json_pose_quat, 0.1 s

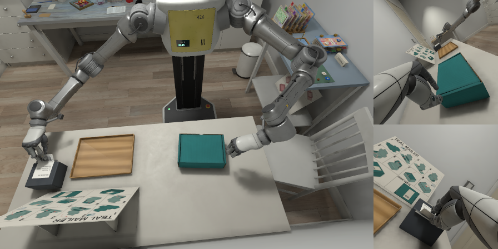R 615 -746 96, 58 -1 -82, 82 -1 58, 0, tips 17 42 134, 26 55 136, 7 55 135, -11 47 60. L 676 131 127, 3 -24 -97, -15 96 -25, 6, tips 16 -35 134, 17 -67 135, 7 -48 80, -11 -43 71. Base. Camera 963 -89 873, -51 3 -86, 8 100 -1
{"right": {"position": [0.615, -0.746, 0.096], "rotation": [0.216, 0.679, 0.669, 0.212], "gripper": 0.000, "thumb": [0.017, 0.042, 0.134], "index": [0.026, 0.055, 0.136], "middle": [0.007, 0.055, 0.135], "ring": [-0.011, 0.047, 0.060]}, "left": {"position": [0.676, 0.131, 0.127], "rotation": [0.004, -0.077, 0.989, -0.124], "gripper": 0.006, "thumb": [0.016, -0.035, 0.134], "index": [0.017, -0.067, 0.135], "middle": [0.007, -0.048, 0.080], "ring": [-0.011, -0.043, 0.071]}, "base": [0.000, 0.000, 0.000]}

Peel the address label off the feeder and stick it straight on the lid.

{"right": {"position": [0.597, -0.746, 0.108], "thumb": [0.018, 0.059, 0.128], "index": [0.023, 0.045, 0.132], "middle": [0.006, 0.047, 0.131], "ring": [-0.011, 0.046, 0.060]}, "left": {"position": [0.675, 0.131, 0.127], "gripper": 0.007, "middle": [0.007, -0.047, 0.080]}}
